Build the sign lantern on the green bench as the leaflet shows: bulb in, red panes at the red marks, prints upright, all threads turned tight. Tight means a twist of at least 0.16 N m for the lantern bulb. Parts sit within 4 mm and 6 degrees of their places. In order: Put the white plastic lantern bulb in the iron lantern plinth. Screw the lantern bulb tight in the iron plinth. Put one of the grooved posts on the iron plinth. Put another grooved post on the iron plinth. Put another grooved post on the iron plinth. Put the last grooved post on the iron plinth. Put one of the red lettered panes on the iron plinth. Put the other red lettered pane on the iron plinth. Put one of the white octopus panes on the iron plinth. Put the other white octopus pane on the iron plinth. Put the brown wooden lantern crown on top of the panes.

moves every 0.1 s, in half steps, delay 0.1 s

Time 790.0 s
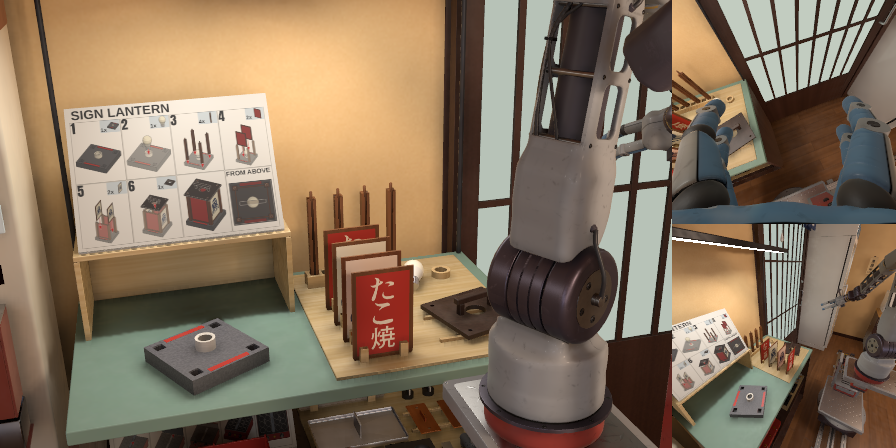C522 R633613600501557582599509492126t518426647i518574647m482574647r482426647e578518500

hold
B498500496
B494500484
B488500468
B483500452
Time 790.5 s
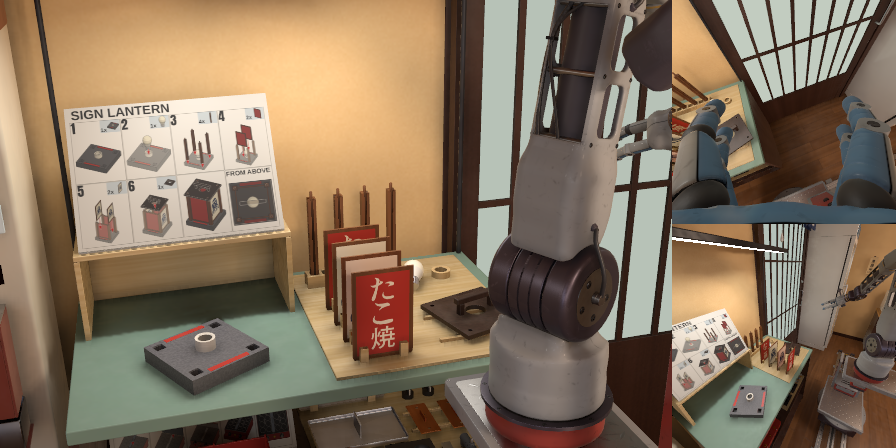C522 R636613600503557582599509491126t518426647i518574647m482574647r482426647e579518501

B478499440
B475498431
B473497427
B473495426
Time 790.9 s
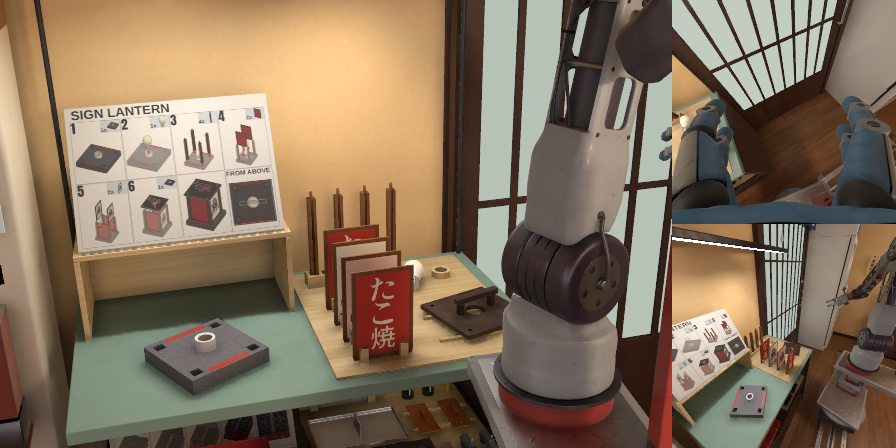C522 R659613599516557581596509475126t518426647i518574647m482574647r482426647e587518510

B475494430
B478494438
B483494449
B488495463
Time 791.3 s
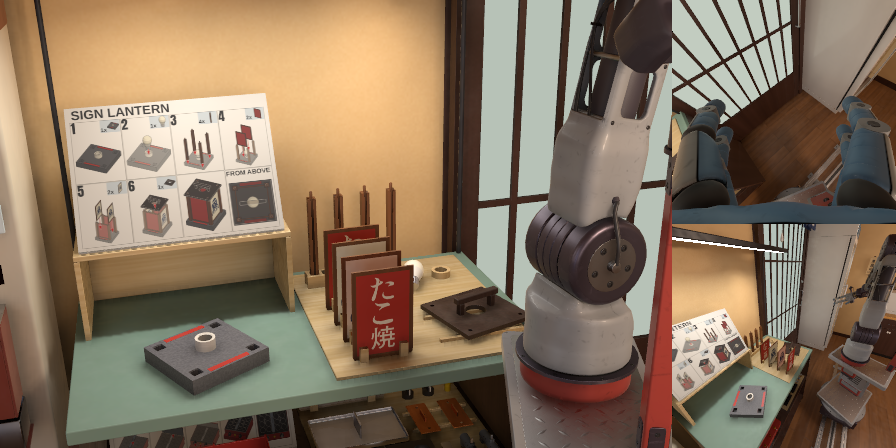C522 R691613594533557575589509455126t518426647i518574647m482574647r482426647e599518521

B493497480
hold
hold
hold
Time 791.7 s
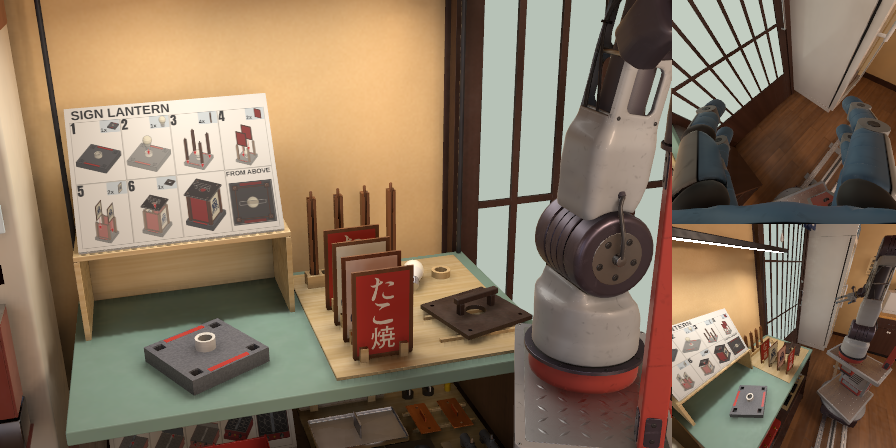C522 R698613592537557573586509450126t518426647i518574647m482574647r482426647e604518526

hold
hold
R478510514496496500500t500503500i500497500m500497500r500503500
R453522527492490503500t500507500i500493500m500493500r500507500
R430532542486484504500t500510500i500490500m500490500r500509500
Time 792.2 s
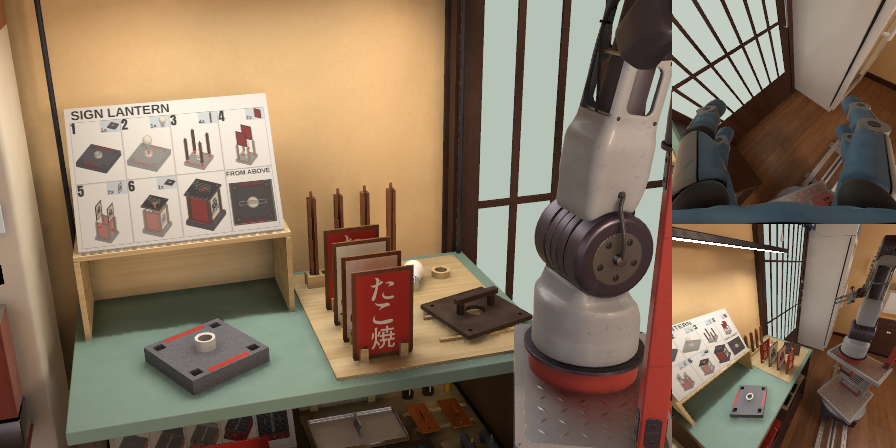C522 R695614594535559573587508452126t518428647i518572647m482572647r482428647e603518526

R420538549482478505500t500510500i500490500m500490500r500510500
R410542555479476504500t500509500i500490500m500490500r500510500
R410542555479476504500t500507500i500490500m500490500r500511500
R408542556480476506500t500505500i500489500m500489500r500511500
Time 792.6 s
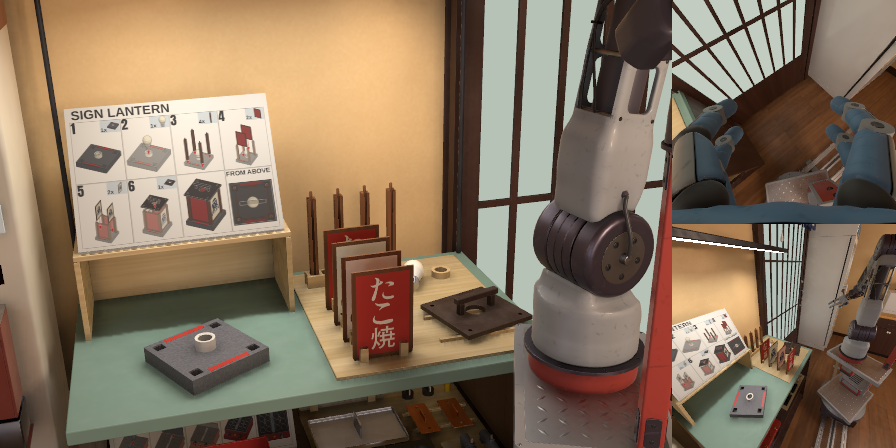C522 R677623604523569569593505464102t518441647i518559647m482559647r482441647e600517527

R410542555480474506500t500505500i500489500m500489500r500511500
R408542556480474506500t500506500i500489500m500489500r500511500
R408542556480476506500t500507500i500489500m500489500r500511500
R408542556480476506500t500508500i500489500m500489500r500511500
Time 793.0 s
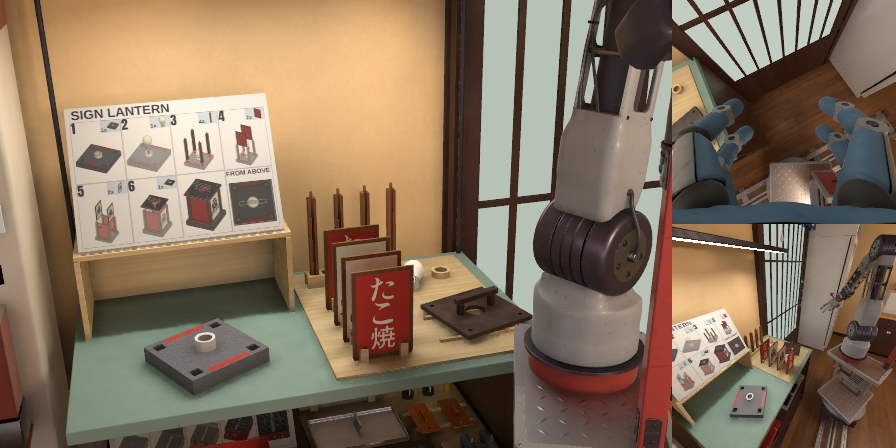C522 R660631614511578562598504478084t518447647i518547647m482547647r482453647e600518531

R410542555480476506500t500509500i500489500m500489500r500511500
R410542555480474506500t500509500i500490500m500490500r500510500
R410542555480474506500t500508500i500495500m500495500r500505500
R408542556480476506500t500509500i500496500m500496500r500504500
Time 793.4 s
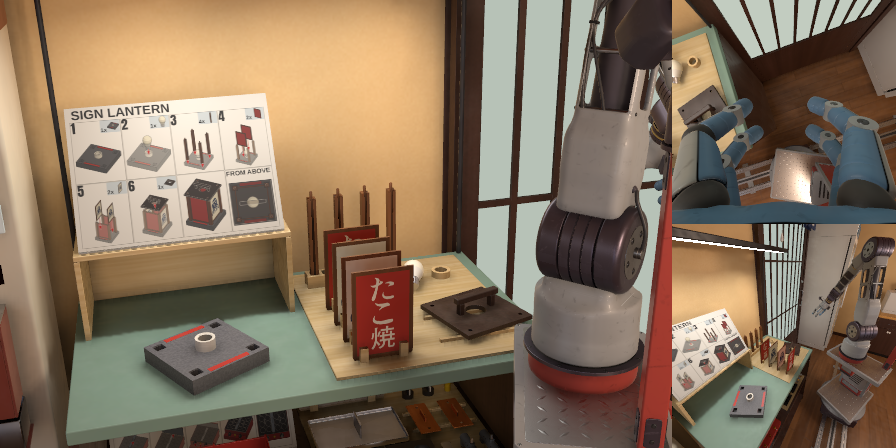C522 R639641626497587549600505497058t518459647i518533647m482533647r482467647e601519540

R408542556480476506500t500505500
R408540556480476506500t500505500
R409540558480476506500t500503499i500496499m500496499r500504499
R409542558480476506500t500508498i500489497m500489497r500511497
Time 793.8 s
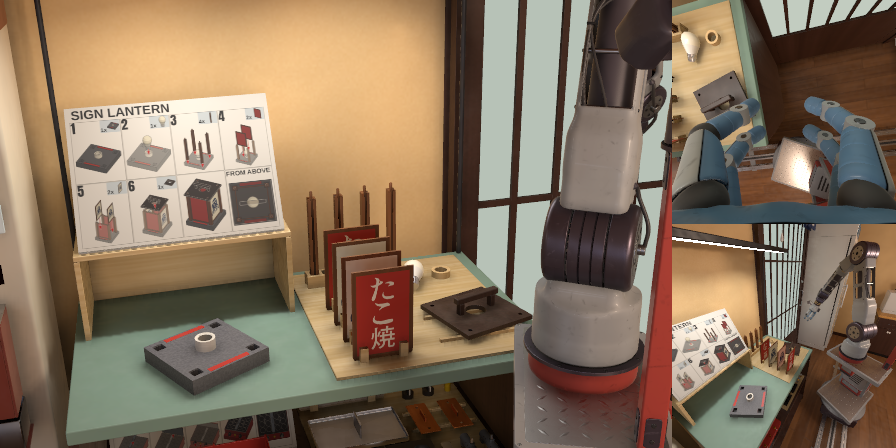C522 R619649638487593534599509513049t518466647i518531647m482531647r482469647e601523554

R409542558480476506500t500503500i500500499m500500499r500500499
R408542556482476505500i500503501m500503501r500497501
R406542557482476505500
R408542556480476506500t500499500
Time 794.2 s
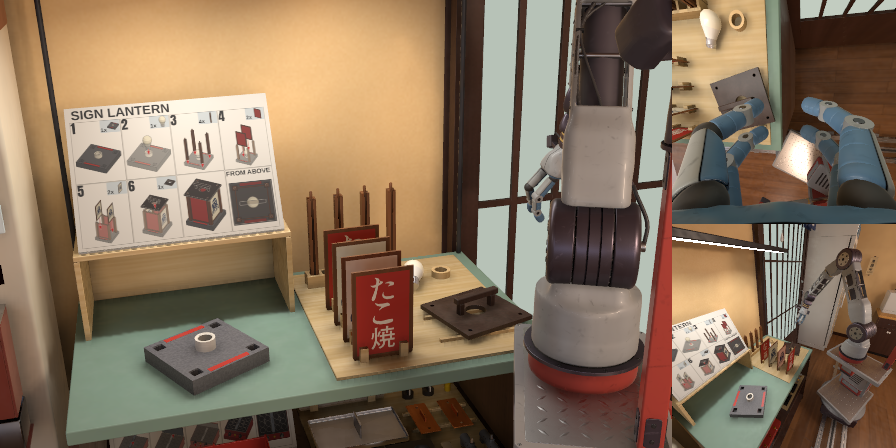C522 R600658649480596517595515528043t518470647i518529646m482529646r482471646e598530571

R408542556481476507500i500501500m500501500r500499500
R408544556487482506500
R408544556490488504500
R407542555
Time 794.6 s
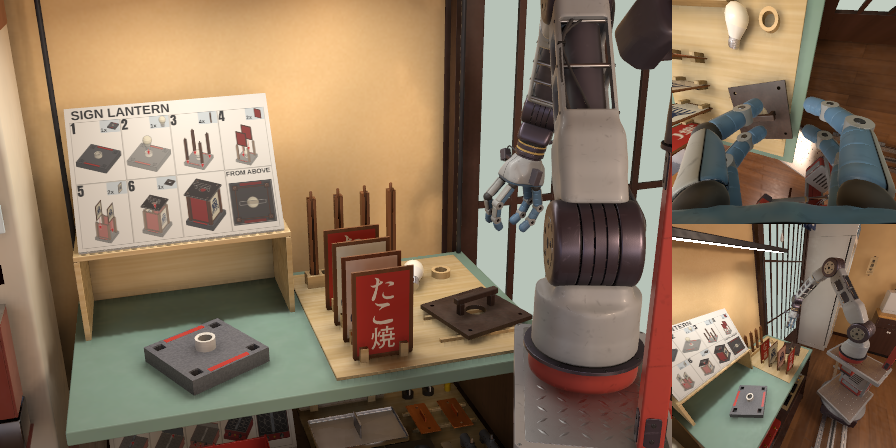C522 R581667660475597502589522539045t518469647i518530647m482530647r482470647e592541588

R407542555
R406544553
R407546555
R407544555
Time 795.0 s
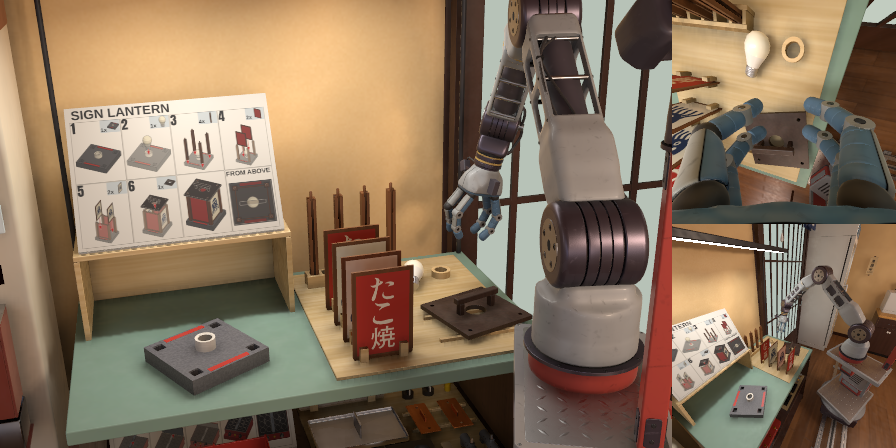C522 R564675670475597500589523540045t518469647i518530647m482530647r482470647e582552599

R408544554
R417542548
R427540542
R451532527
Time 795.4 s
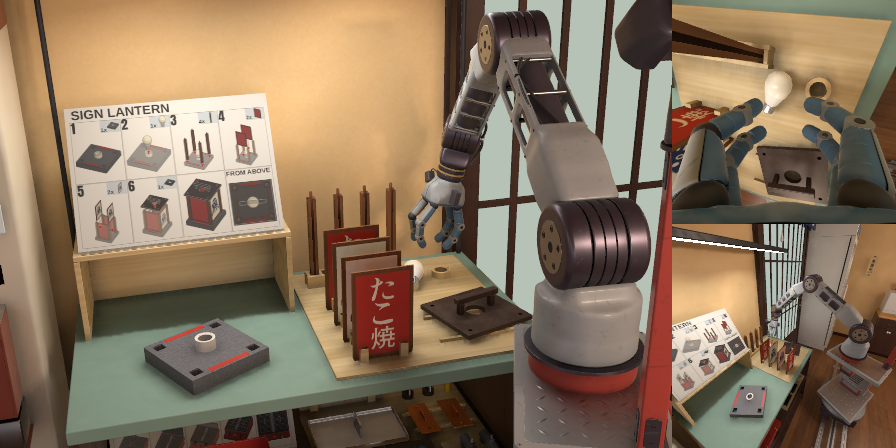C522 R543685682475597500589523540045t518469647i518530647m482530647r482470647e572564608

R475526513
R493514504
R498508501
hold
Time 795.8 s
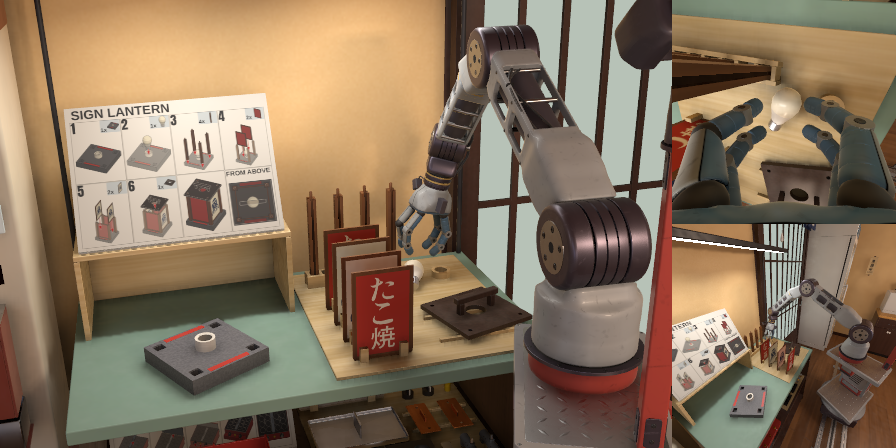C522 R538690684474597500589523540045t518469647i518530647m482530647r482470647e568571611

R500500500
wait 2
R497518499
R494538499502502499500
R493550500503502498500
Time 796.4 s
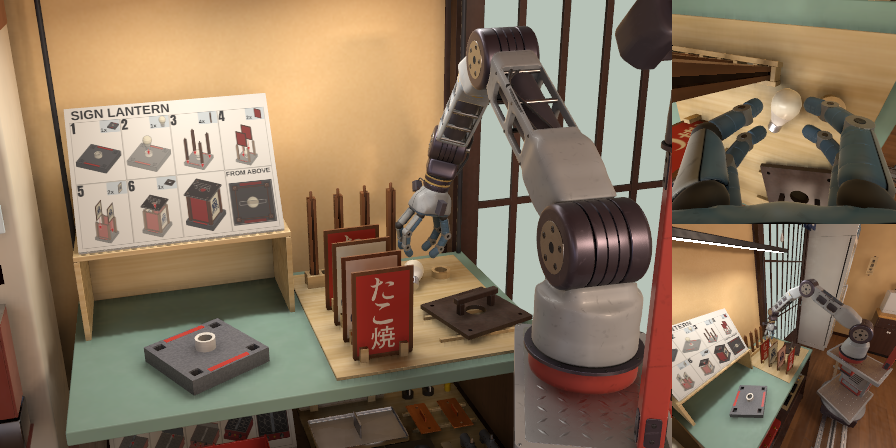C522 R538691684474597501589523540045t518469647i518530647m482530647r482470647e568571612

R493548500504502500500t500502500i500498500m500498500r500502500
R493546500t500505500i500495500m500495500r500505500
R493540500i500495500m500495500r500505500
R496524500t500505500i500495500m500495500r500501500
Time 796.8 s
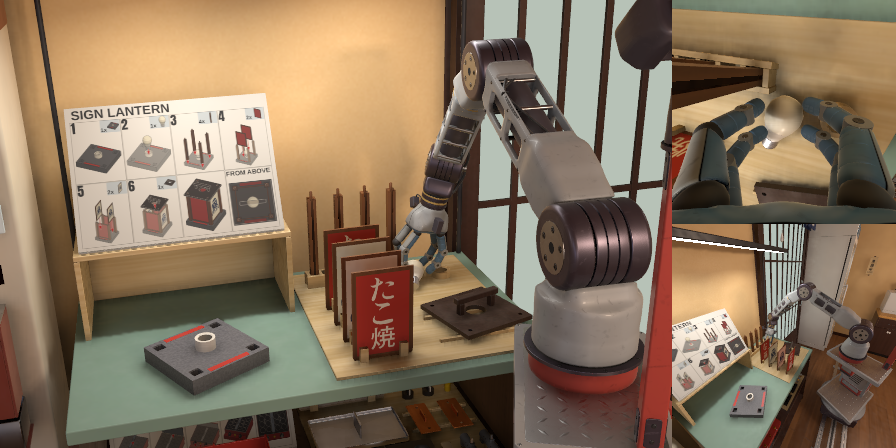C522 R536702684475597503589522539039t518473647i518527647m482527647r482471647e566577614

R500514500t500505500i500495500m500495500r500501500
Rt500501500i500495500m500495500r500501500
Ri500500499m500495500r500501500
Ri500501500m500495500r500501500
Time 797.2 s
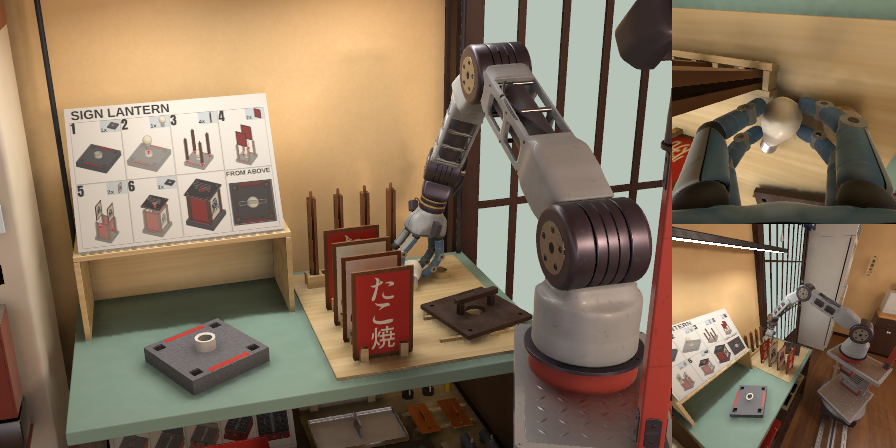C522 R535703684474597503589523539035t519473647i518524647m482522647r482466647e565579615

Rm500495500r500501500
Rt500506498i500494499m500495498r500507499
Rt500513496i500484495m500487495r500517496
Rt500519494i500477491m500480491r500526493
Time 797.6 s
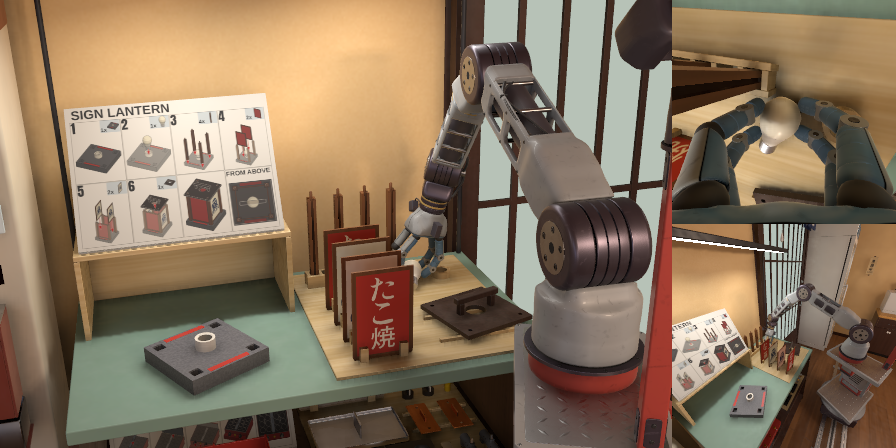C522 R535704685474597503589522539035t519472647i518523646m482519647r482465647e566579615

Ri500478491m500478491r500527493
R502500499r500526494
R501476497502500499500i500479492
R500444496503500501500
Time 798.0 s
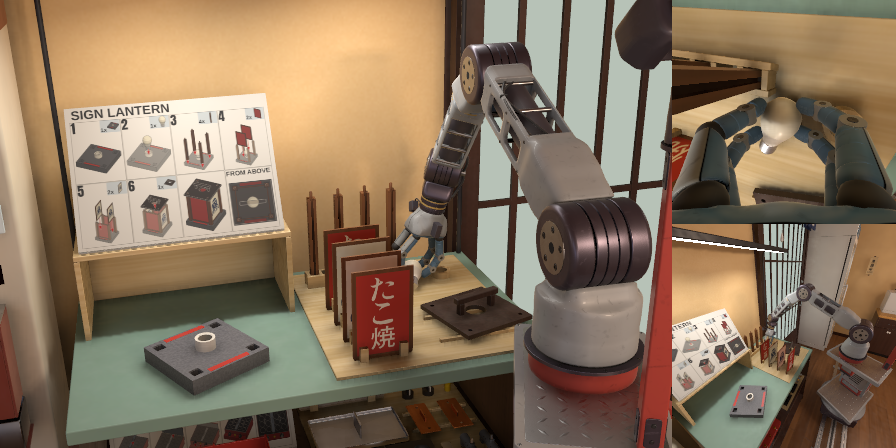C522 R536704684474597503589522539031t519474646i518521646m482519646r482466646e566579615

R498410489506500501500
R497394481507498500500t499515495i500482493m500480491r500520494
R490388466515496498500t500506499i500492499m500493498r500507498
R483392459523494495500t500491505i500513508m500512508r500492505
